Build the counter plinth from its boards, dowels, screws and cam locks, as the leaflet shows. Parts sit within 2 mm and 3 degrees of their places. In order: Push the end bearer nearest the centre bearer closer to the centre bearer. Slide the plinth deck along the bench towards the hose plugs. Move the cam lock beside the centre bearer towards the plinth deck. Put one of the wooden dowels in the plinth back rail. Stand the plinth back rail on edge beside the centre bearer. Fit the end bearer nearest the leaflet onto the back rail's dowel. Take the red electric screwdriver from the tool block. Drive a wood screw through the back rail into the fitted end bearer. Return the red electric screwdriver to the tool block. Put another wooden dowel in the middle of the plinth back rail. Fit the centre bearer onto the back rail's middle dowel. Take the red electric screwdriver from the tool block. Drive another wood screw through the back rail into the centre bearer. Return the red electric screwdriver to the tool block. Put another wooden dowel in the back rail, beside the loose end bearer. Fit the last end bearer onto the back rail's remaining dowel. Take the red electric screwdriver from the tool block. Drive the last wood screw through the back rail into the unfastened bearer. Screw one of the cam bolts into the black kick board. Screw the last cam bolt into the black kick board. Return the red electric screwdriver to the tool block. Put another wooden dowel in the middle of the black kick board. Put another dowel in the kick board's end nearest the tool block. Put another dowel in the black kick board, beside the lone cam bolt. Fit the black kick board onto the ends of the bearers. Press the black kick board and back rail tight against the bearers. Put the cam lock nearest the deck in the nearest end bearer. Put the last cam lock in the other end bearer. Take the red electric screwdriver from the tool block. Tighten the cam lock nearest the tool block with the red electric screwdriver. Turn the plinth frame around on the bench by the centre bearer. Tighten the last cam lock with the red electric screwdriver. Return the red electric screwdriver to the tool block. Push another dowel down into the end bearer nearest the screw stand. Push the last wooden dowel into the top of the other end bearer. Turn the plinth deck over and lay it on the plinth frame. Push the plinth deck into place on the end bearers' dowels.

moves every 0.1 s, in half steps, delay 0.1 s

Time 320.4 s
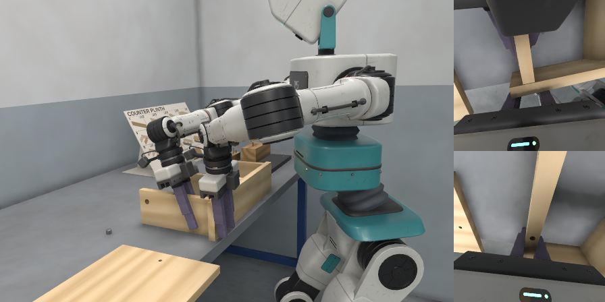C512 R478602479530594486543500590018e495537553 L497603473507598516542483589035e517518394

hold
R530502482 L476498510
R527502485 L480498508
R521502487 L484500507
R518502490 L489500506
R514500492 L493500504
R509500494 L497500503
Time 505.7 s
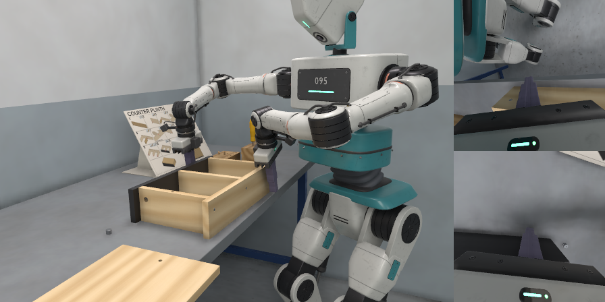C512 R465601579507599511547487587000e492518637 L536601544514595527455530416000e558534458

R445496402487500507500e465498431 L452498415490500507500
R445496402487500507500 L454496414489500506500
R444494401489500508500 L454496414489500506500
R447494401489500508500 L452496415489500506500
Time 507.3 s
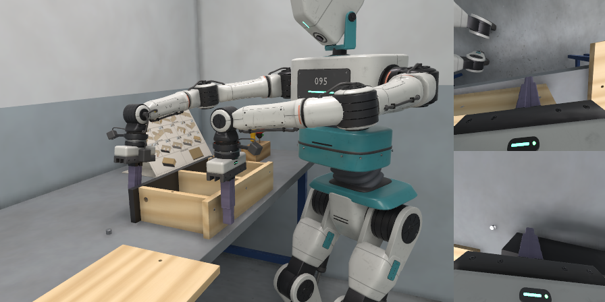C512 R429598511493598484546517587000e481523579 L499598475500600500453500412000e566522443

L500500500
R501502501 L499502501
R504518499 L496518504
R507534499 L493534507
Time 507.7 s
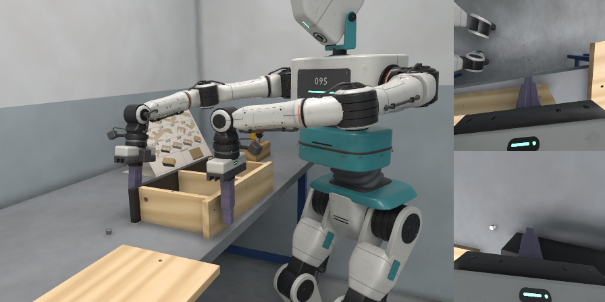C512 R429598511492598484546517587000e481523580 L498599476499600500454499411000e566522443

R510530496 L489530508
R514518494 L486518508
R514508494 L489508508
R510504496 L491504506
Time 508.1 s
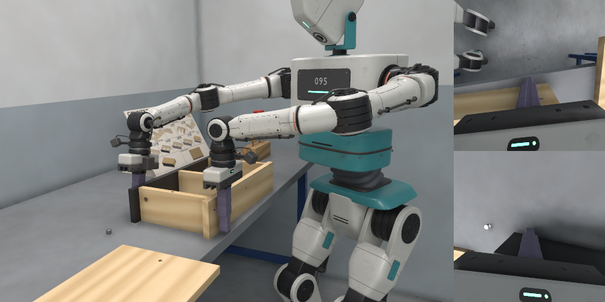C512 R431604510492598484546517587000e481525580 L496604478500600500453500412000e564526447

R509500494 L492500503
R513500493 L490500504
R516500490 L486500506
R521500487 L483500508
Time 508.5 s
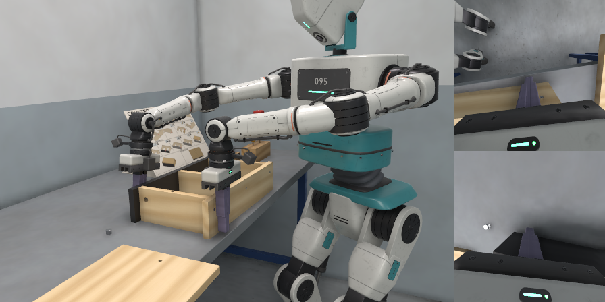C512 R431604511492598485547517587000e481525580 L495604478500600500453500412000e563526447

R526500483 L482500510
R528500477 L479500513
R531500475 L476500513
R534502472 L474500514
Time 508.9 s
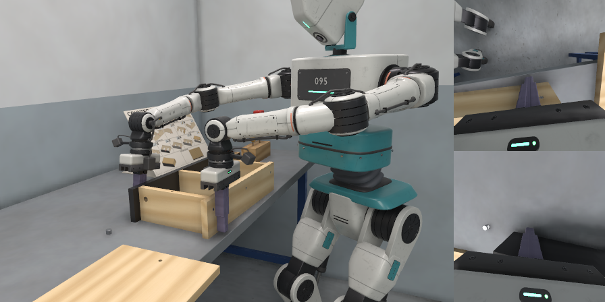C512 R431604512492598485548517586000e481525581 L494604478499600500453499412000e563526448

R537502469 L476500515
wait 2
R538502468 L473500515
R540500466 L470500518
R543502463 L469500520
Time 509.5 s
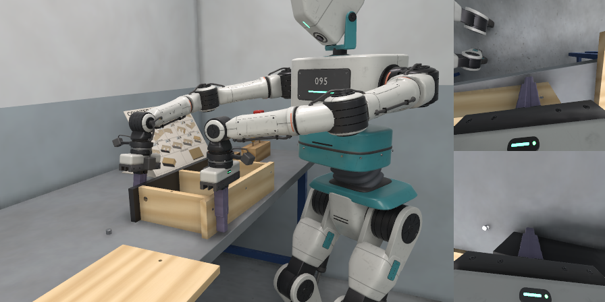C512 R431604512492599485548517586000e481525582 L494605478499600500453499412000e563526448

R545502461 L469500520
hold
L470500521
R547502459
hold
R545500461
R540500463 L476500518
R535500468 L480500514
R531500472 L486500511
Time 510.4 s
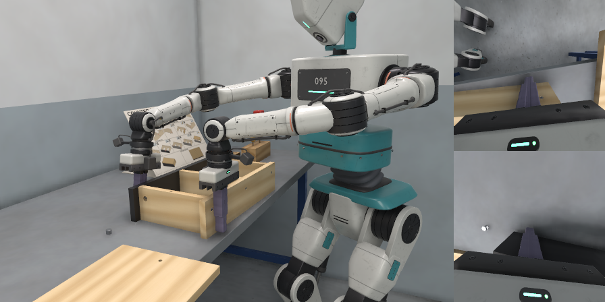C512 R431604512492599485548517586000e481525582 L494605478499600500453499412000e563526448

R526500477 L491500508
R520500480 L497500506
R514500486 L501500501
R507500493 L507496499
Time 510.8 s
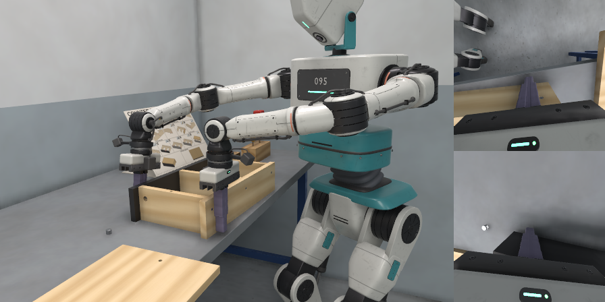C512 R432604512492599485548517586000e481525582 L494605478499600500453499412000e563526448

R501498499 L511492494
R493496504 L514488492
R487492507 L516488490
R484488510 L510492496
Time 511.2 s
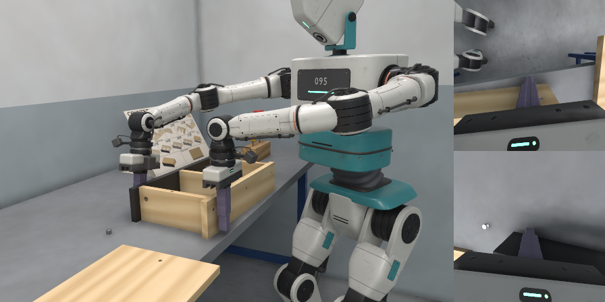C512 R431603512493599484546517587000e481525582 L496603477499600500453499412000e564525446

R484488510
R490492507
hold
hold
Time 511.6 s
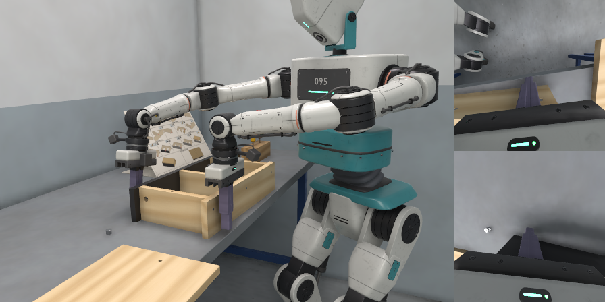C512 R429601514493598484546517587000e481524582 L497602476499600500453499411000e565524445

hold
R499470499 L500464500
R499438499 L500428500
R500424500 L501412499
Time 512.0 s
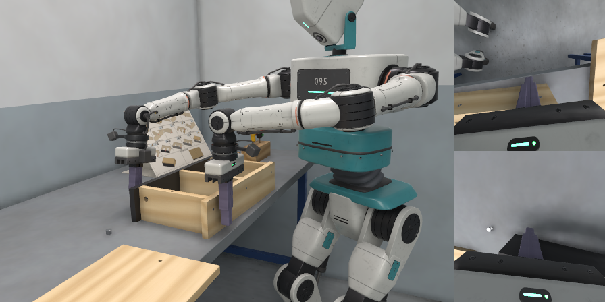C512 R428594514492598484546517587000e481521582 L497594476499600500454499411000e565520444

R501428501 L501418496501500501530
R500430500 L497434480503496506500
R500434500 L495452458503492514500
R501460499 L493474436506488523500
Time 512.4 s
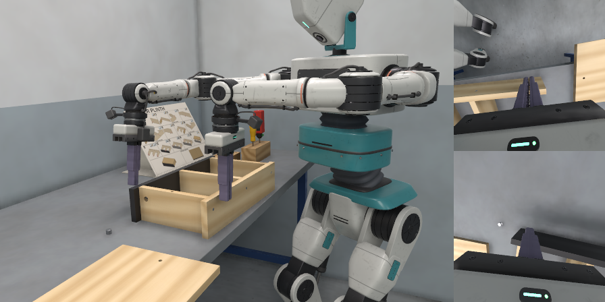C512 R428581514492598484546518587000e480516583 L497580473495600501455499410014e567514442

R501488499 L490490422507486530500
L490498417508486531500
L490500417508486531500
L490502417508484531500
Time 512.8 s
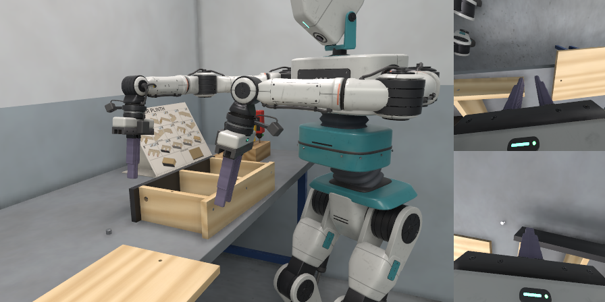C512 R428577514493598484546517587000e480513583 L495578456473596504466495406030e582515429

L490504417506484531500
L490508417506484531500
L490512419508484531500
L490518419508486531500
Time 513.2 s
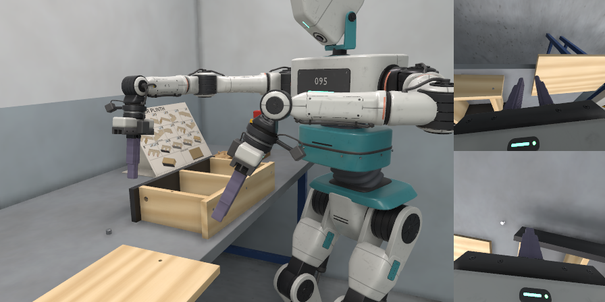C512 R428577514493598484546517587000e480513583 L493580436448585504481493402030e602523420

L490520419507486533500e561524488
L493524419506484531500
L495526421506484531500
L492528421507484533500
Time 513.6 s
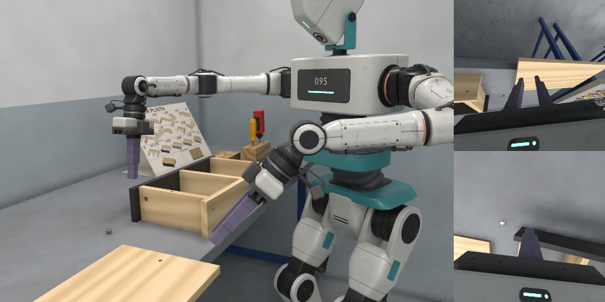C512 R428577514493598484546517587000e480513583 L492584420431573502492495400030e612527419

L492528421507484533500
L493526422507484533500
L496524425507486530500
L499516450504490518500
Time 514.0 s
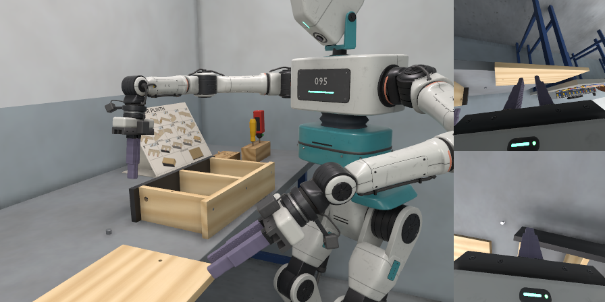C512 R428577514493598484546517587000e480513583 L490591401415552496505501400030e619538420

hold
L497498500
hold
hold
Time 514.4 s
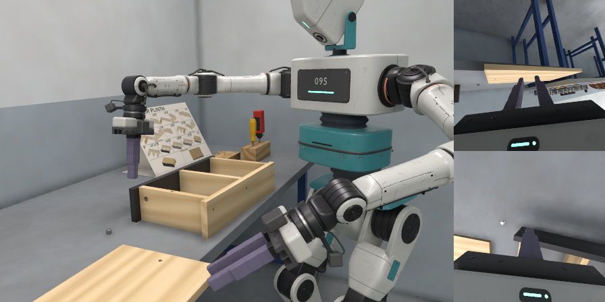C512 R428577514493598484546517587000e480513583 L490591399413550494507501400030e619539421

B500500499
B500500492
B500500480
R499500504 L499500501 B500500466
L497500503 B500500453
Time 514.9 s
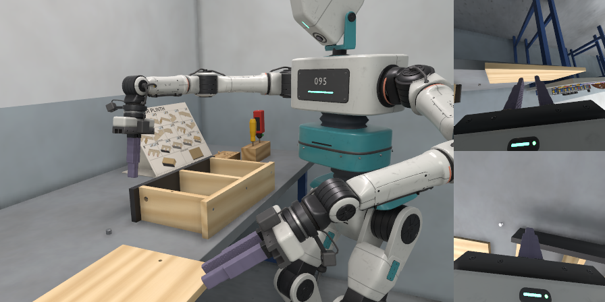C512 R428577518492599485548517586000e481513586 L486591402413550497504501400030e615539420

B500500442
L499500501 B500500434
R500500503 L499500501499500501500 B500500430
R500500503500502500500 B500500428
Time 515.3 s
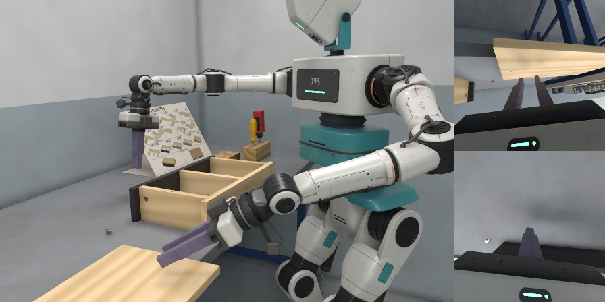C512 R424577549489598486562517576000e489513607 L462591424414550512487501401030e593539420

B500500430
R501500499500500500500 B500500435
B500500442
B500500452
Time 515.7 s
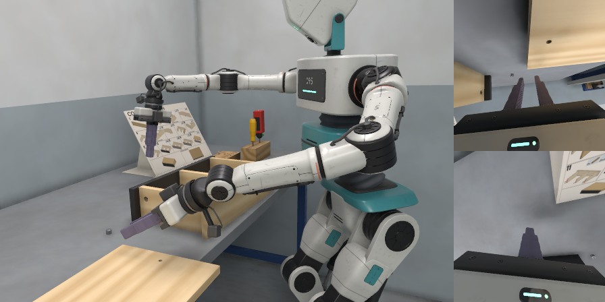C512 R428577587487598489577518561000e503513630 L438591456418549530466501406030e565539425

R499500499 B500500464
L501500496 B500500478
R500500497 B501500492
R499500496 L501500496 B510500500
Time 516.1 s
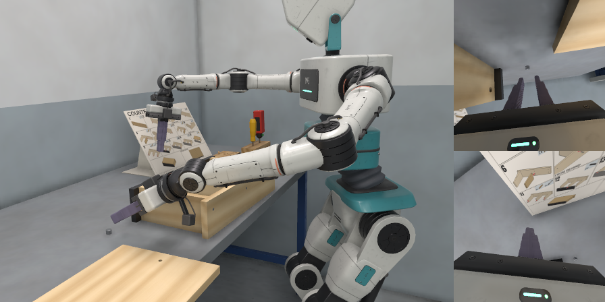C512 R433577607485598490584518551000e513513640 L428591476422549539456501410030e550539430

R499500496 B522500501
L497504500 B528500500
B522500500
hold
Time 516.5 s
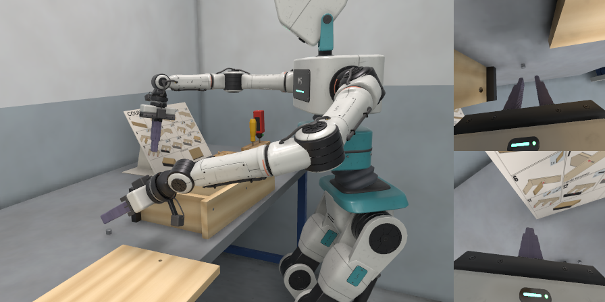C512 R425578605485598490584517551000e505513639 L420592475422549539456501410030e543539429

L504496499500500500500
L503496500
hold
hold
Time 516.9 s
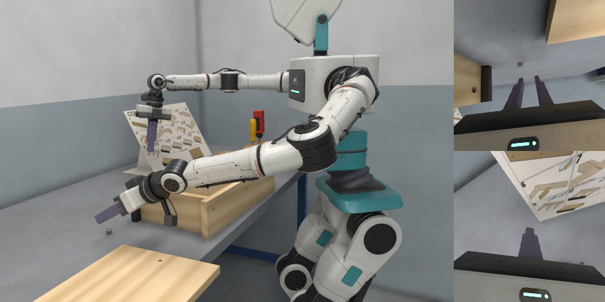C512 R423577605485598490584517551000e503513639 L418591475422549539456501410030e541539429

hold
L500500523
L500500540
L498498530
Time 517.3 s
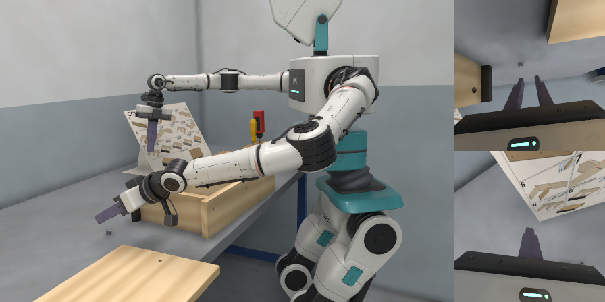C512 R423577605485598490584517551000e503513639 L418591478422549539455501410030e539538430

hold
L500500500
hold
L500504500
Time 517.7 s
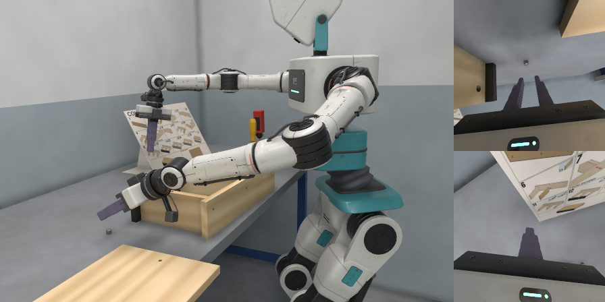C512 R423577605485598490584517551000e503513639 L418591480422549539456501410030e539538430

L501522501
L500538503
L500538503
L501528501
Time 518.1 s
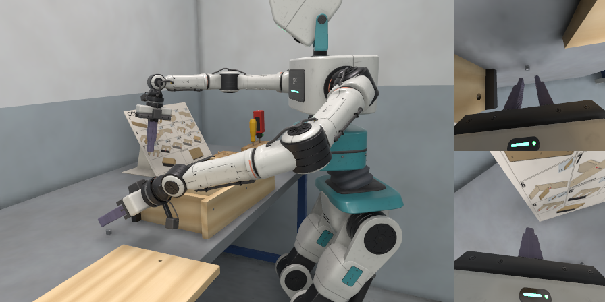C512 R423577605485598490584517551000e503513639 L418597481422550539456501410030e538540431

L500522500
L500520500
hold
L499502499
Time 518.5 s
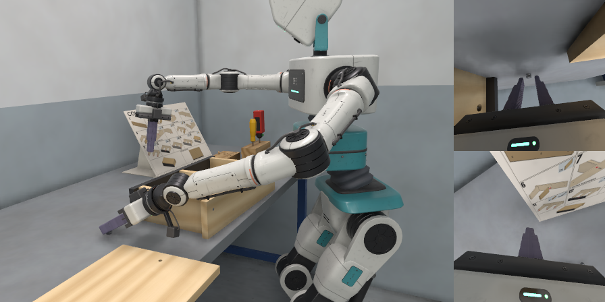C512 R423577605485598490584517551000e503513639 L418601481422549539456501410030e538543432

hold
L500502500500500500470
hold
hold
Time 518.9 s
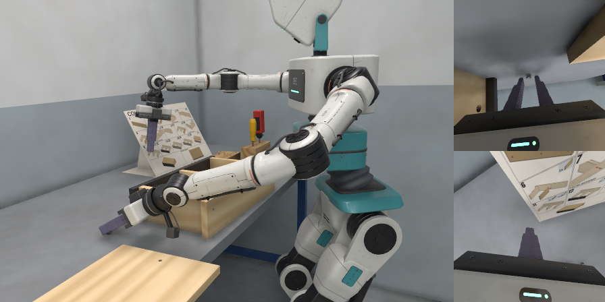C512 R423577605485598490584517551000e503513639 L418601481422549539456501410030e538544433

hold
hold
hold
hold
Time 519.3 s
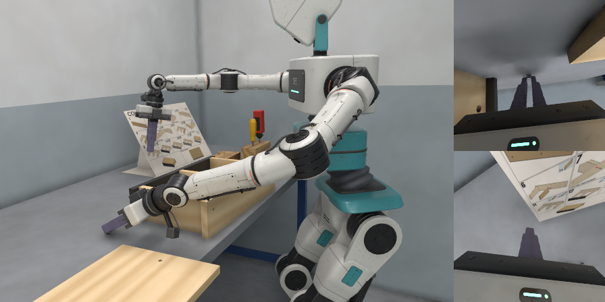C512 R423577605485598490584517551000e503513639 L418601481422549539456501410012e538544433

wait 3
R524498465501492499540 L500482500
R550498431504486496540 L501464501
R560496418504482496540 L504454501501498496500
R558496420504482496540 L508458503506496492500
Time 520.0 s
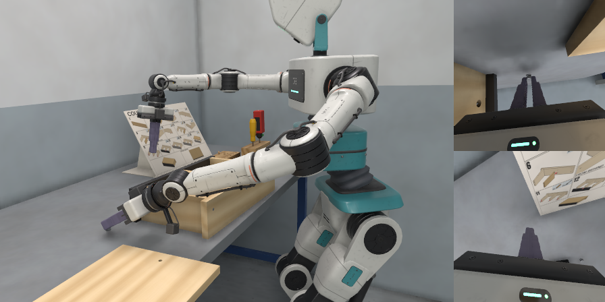C512 R430577596488599491580515557008e503513640 L418596481422550539456501410012e538540431

R557498421504482496525 L508470503510492484500
R558498420504482493500 L508484503513488479500
R558498420504484493500 L508494503514486475500
R558496420504484496500 L508498506517486472500e487482504
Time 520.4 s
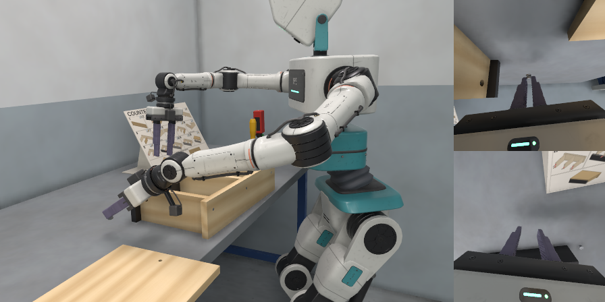C512 R443576578492599493572510568044e501512634 L420591481426556537464514408012e538536430

R557496421504482496500 L510500504517484472500
R557496421503482494500 L510500504516484473500
R558498420503482494500 L511502506516486473500
R558498420503482494500 L511502506517486472500
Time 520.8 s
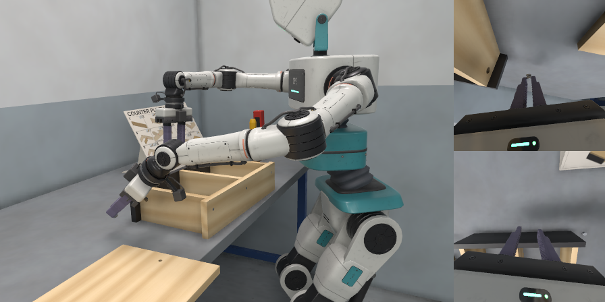C512 R454576563495600496564506577044e499511628 L422591482434565537477530407012e536533431

R558496420504484496500 L511500506517484472500
R555496422504484496500 L511500506516484473500
R546498438503486497500 L514500506519482470500
R531498455501490496500 L516500507521480465500
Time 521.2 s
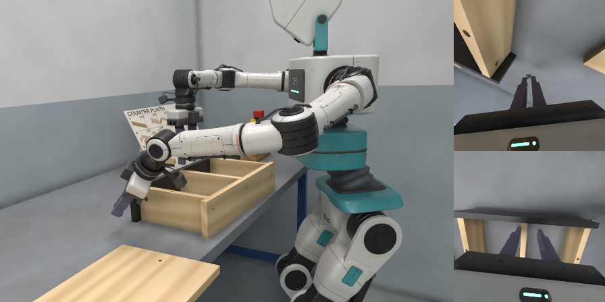C512 R467575545499600499554501584044e498510615 L425591484444573539496545411012e533532433

R517498477500494497500 L518500510524478459500
R504500493 L521500513527476456500
L521498513527474456500
L521498513527474456500
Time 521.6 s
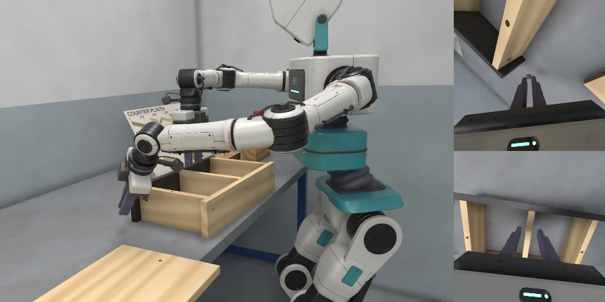C512 R472575539501600500549500587044e498510610 L429591486460580545526557422012e528531436

L521498513528476455500
L520496511527476453500
L520494511527474453500
L518494513526476458500
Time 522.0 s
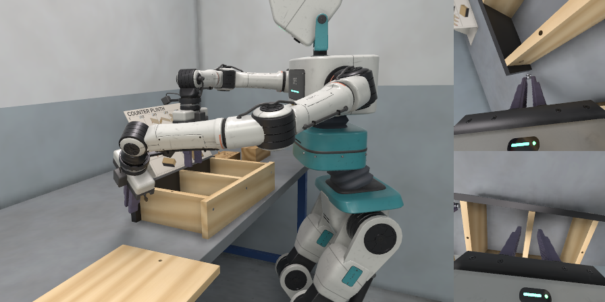C512 R472575539501600499549500587044e498510610 L433590488478579557560557443012e523531442

L513498507516486476500
L504500501504496493500
L500500500
L499500501500500500500
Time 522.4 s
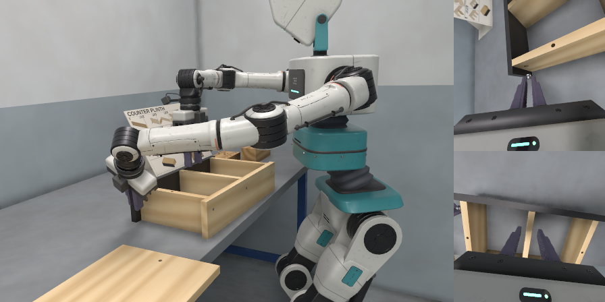C512 R472575539501600499549500587044e498510610 L436589490486575564576550458012e520531446

hold
R500504500
R500526500
R500550500
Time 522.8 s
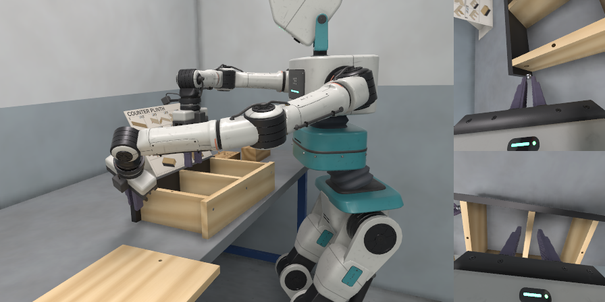C512 R472575539501600499549500587044e498510610 L436589490486575564576550458012e520531446

R500560500
R499558499
R499552499
R500544500
